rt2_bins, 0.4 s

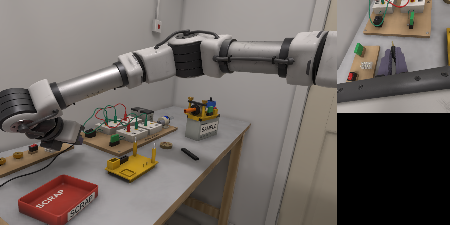R 867 23 840, 28 -79 -55, -94 -34 0, 10. Base. Camera 377 411 1079, 46 -86 -23, -86 -49 10

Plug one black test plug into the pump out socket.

0 120 112 136 148 127 121 255 128 128 128
